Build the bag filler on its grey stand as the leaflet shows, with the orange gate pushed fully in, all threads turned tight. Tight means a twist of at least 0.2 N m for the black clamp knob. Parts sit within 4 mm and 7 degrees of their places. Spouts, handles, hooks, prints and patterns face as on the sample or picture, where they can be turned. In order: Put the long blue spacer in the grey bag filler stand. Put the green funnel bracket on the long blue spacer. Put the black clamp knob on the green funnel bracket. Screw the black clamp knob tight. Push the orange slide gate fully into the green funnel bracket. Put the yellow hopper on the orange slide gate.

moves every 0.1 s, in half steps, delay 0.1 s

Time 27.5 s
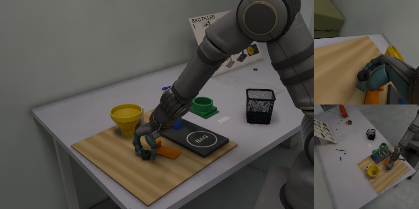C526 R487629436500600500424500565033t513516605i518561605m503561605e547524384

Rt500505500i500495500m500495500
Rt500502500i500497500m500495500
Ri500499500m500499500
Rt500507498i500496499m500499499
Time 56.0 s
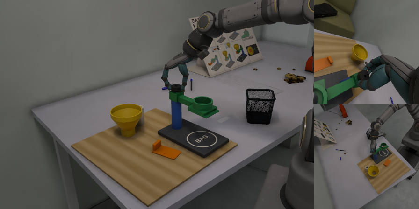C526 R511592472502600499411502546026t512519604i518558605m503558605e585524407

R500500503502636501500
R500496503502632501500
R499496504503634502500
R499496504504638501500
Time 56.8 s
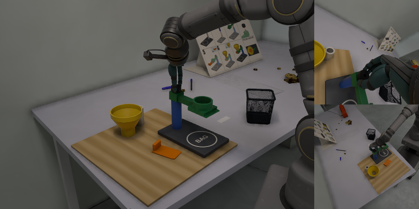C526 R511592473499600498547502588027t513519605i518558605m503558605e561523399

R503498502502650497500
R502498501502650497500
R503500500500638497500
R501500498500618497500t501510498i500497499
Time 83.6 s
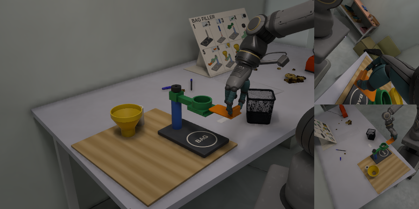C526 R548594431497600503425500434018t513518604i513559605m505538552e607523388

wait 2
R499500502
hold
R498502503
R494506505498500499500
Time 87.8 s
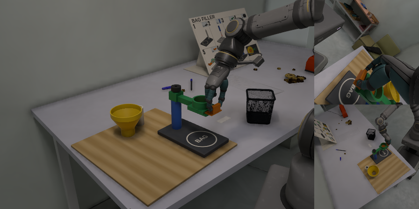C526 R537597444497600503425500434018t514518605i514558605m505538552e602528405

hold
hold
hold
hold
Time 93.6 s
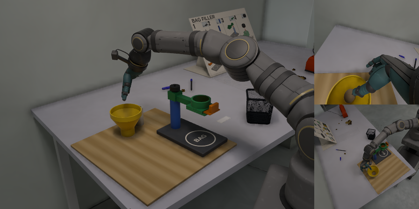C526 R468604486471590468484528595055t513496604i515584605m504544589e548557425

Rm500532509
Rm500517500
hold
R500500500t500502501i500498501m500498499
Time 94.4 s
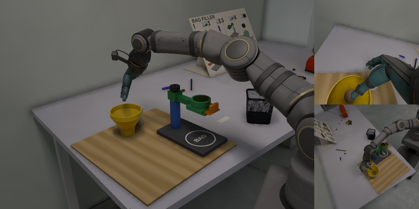C526 R468606486471590468484528595065t513499605i517577606m503577605e549558426

R500540500t500506499i500489500m500488500
R502532501t500504498i500488500m500488500
R500520500t500507499i500488500m500488500
Rt500511500i500488500m500489500
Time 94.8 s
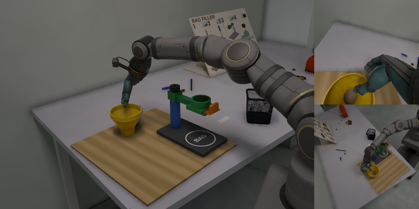C526 R468611486471590468484528595046t513506605i517565605m503564605e550560427

R500504500t500512500i501495500m500495500
Rt500511500i501495500m500496500
Ri500499500m500499500
Rt500502499i500495499m500497499
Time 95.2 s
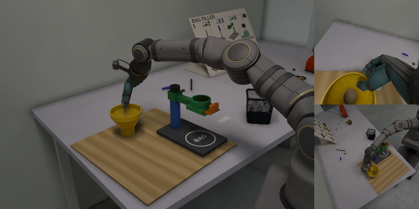C526 R468612486471590468484528595025t513519605i518556605m503555605e550560427

Rt499501500i500498500m500499500
Ri500499500
Rt500507499i500498499m500498499
Rt500502500i500498500m500498500
Rt500505500i500496500m500495500
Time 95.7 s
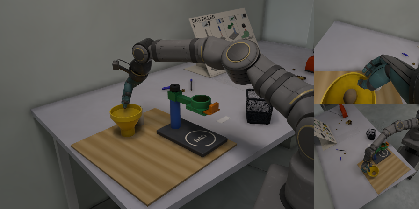C526 R468612486471590468484528595017t513523604i518553605m503553605e550560427

Ri500498501
Rt500504500i500496500m500495500
Rt500504500i500496500m500495500
Rt500504500i500495500m500495500
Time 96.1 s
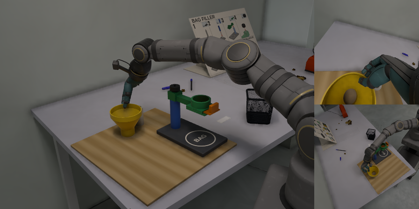C526 R468612486471590468484528595009t513527604i518549605m503548605e550560427

Rt500504500i500495500m500495500
Rt500504500i500495500m500496500
Rt500504500i500496500
Rt500506498i499496498m500498498
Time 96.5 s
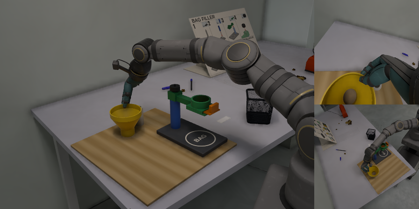C526 R468612486471590468484528595001t513530605i518544606m503543606e550560427

Rt501513495i499492496m501496497
Rt502520491i499488493m501493496
R501498498
R501488498t502520491i498488494m500492496
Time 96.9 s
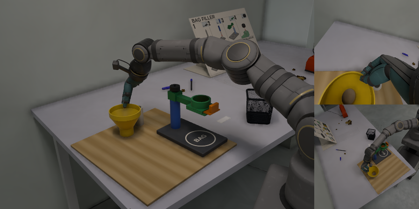C526 R468612486471590468484528595000t513533604i521540604m504543605e550560427

R504472498i495491495m500491495
R512444491t503520491i496490495
R525416484i501487494
R546400467t504521490i502486493
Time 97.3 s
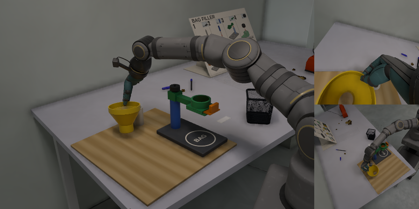C526 R469607485471590468484528595000t512533604i514543604m504542604e552556427

R567394453m500493496
R587400441i500486493
R600408436
R610416436
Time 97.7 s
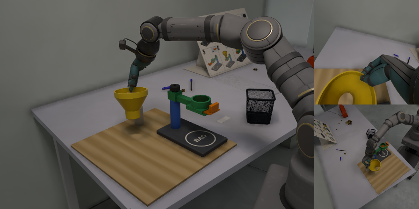C526 R481590477470590469484528595000t513533603i517542604m502542604e566540423

R614420441
R619422451498500499500
R622420460
R625420473
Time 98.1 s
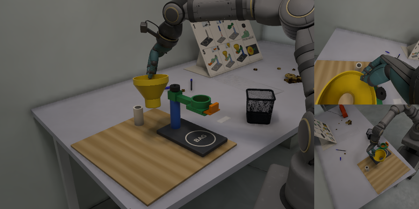C526 R496579470470590469484527595000t513533603i517542604m502542604e582528412

R626422481
R630438489
R628458495
R602490498
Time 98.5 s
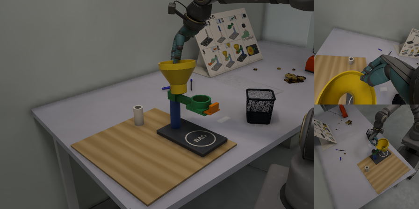C526 R518567467470590469485528595000t513533603i517542604m502542604e594523401

R568518500
R536528500
R514524501
hold
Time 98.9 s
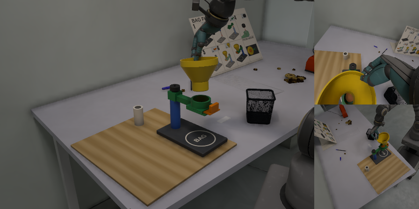C526 R527570467470590468484528595000t513533603i517542605m502542604e599523398

R502506501
hold
hold
hold
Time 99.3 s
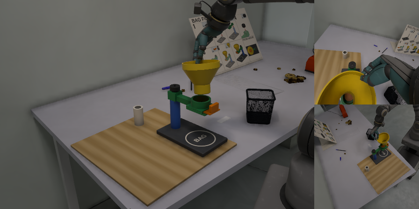C526 R527571467471590468484528595000t513533603i517542605m502542604e599523398

hold
Rt502520490
hold
R497500500
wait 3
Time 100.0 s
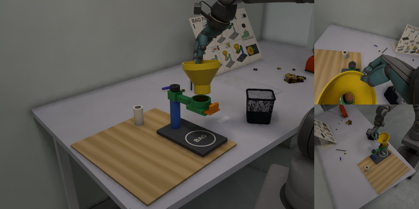C526 R527571467471590468484528595000t512533603i517542604m502542604e599523398

R500502500504500501500
R500504500509500502500
R500504500513500503500
R500504500518500503500
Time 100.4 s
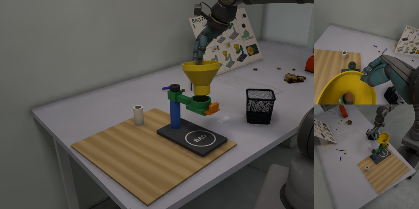C526 R527571467470591472484524596000t512533603i517542604m502542604e600522396

R500506500520500503500
R500506500520500503500
R501506498520500503500
R501506498520500503500
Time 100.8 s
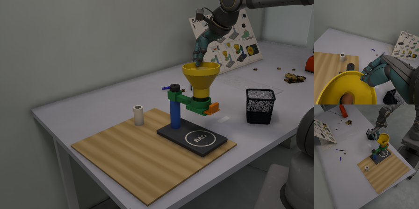C526 R527572467468593481484514598000t512533603i517542604m502542604e601521392

R500510500
R500516500509500502500
R499522502504500501500
R500528500
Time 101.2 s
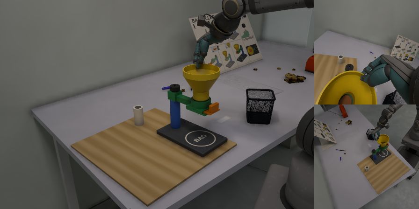C526 R527575467467594488484507598000t512533603i517542604m502542604e601520389

R500530500
R498528499
R497520500
hold
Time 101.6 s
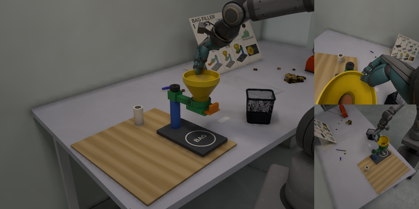C526 R527579467467594488484507598000t512533603i517542604m502542604e601520389

hold
hold
hold
R497502500500496500500t501511496i500493497m501496498
R496502502500492500500t500499500i500499500m500499500
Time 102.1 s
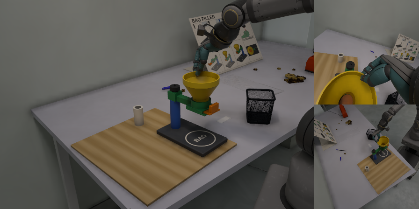C526 R527579467467594488483507598000t512533603i517542605m502542604e600520390

R494502501500490500500i500501500m500501500
R494500501500492500500t500499500i500502500m500502500
R496488499500494500500t500499500i500502500m500503500
R498472499t500498500i500503500m499503500
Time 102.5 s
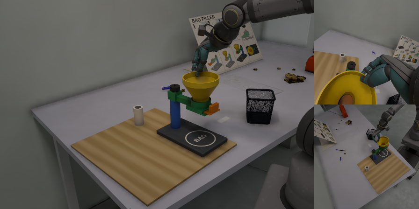C526 R527579467468594487479507597001t512531604i518545605m502544604e602521391

R501440496t500490500i500510500m500512500
R507414488t500488500i500513500m500515500
R518404463t500491501m501512501e533508470
R533408442i500507501m502507501
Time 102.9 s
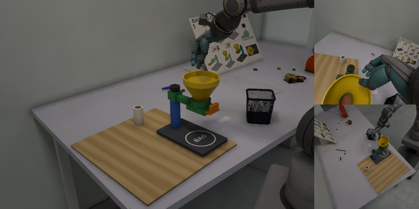C526 R528567464468594486478507597025t512520604i518557605m502558605e604521389

R538428431t501498501
R536448437m501501500
R526470454
R514484473
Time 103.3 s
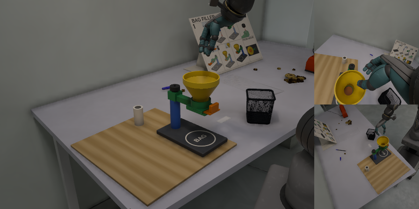C526 R533559456467594487478506597028t513519605i518560606m503560605e612524382

hold
hold
hold
hold
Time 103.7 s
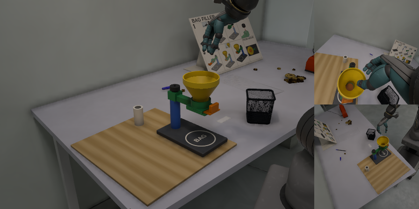C526 R534558454468594487478506597028t513519605i518560606m503560605e613524381

hold
hold
hold
hold
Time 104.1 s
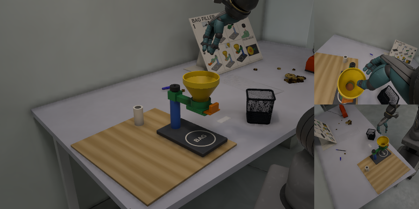C526 R534558454468594486478507597028t513519605i518560606m503560605e613524381

hold
hold
hold
hold
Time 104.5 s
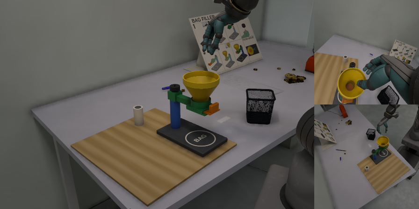C526 R534558454468594486478507597028t513519605i518560606m503560605e613524381

done
